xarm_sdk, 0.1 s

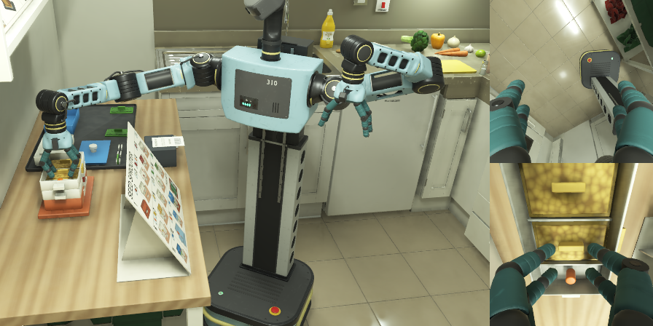R 558 -478 124, 6 4 -100, -54 84 0, 39, tips 19 -27 131, 19 28 131, -19 27 131, -19 -27 131. L 260 309 325, 0 0 -100, -8 -100 0, 112, tips 19 66 131, 19 -66 131, -19 -66 131, -19 66 131. Base. Camera 1600 519 927, -81 -31 -49, -38 92 4
right.set_servo_cartesian([558.3, -478.4, 123.9, 180.0, 4.2, -147.4])
right.set_gripper_position(295)
right.move_thumb(18.6, -27.2, 131.0)
right.move_index(18.6, 27.7, 131.2)
right.move_middle(-18.6, 27.0, 130.8)
right.move_ring(-18.6, -26.9, 130.8)
left.set_servo_cartesian([260.4, 309.2, 324.9, -180.0, 0.2, -4.6])
left.set_gripper_position(850)
left.move_thumb(18.6, 66.1, 131.0)
left.move_index(18.6, -66.1, 131.0)
left.move_middle(-18.6, -66.1, 131.0)
left.move_ring(-18.6, 66.1, 131.0)
base.move(0.0, 0.0, 0.0)

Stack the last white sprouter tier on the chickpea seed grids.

right.set_servo_cartesian([558.1, -478.4, 138.6, 180.0, 4.2, -147.4])
right.set_gripper_position(292)
right.move_thumb(18.6, -26.8, 130.7)
right.move_index(18.6, 27.6, 131.3)
right.move_ring(-18.6, -27.3, 130.7)
left.set_servo_cartesian([260.2, 309.1, 325.0, -180.0, 0.2, -4.6])
